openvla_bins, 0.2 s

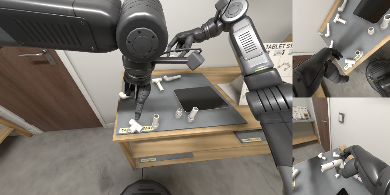R 122 -183 442, -46 79 40, -66 -61 43, 27, tips 15 26 124, 24 68 125, 6 69 125, -10 43 56, -22 42 51. L -24 34 320, -17 90 41, 0 42 -91, 67, tips 15 -6 125, 23 -88 126, 6 -88 125, -10 -40 66, -21 -39 59. Base. Head 0 35. Camera 408, 0 -71 -71

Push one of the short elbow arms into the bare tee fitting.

128 128 128 128 128 128 31 128 129 127 128 128 128 128 128 128 128 128 128 128 128 128 123 136 135 143 110 109 179 128 128 128 128 128 128 128 128 128 128 128 128 128 128 128 128 128 128 128 128
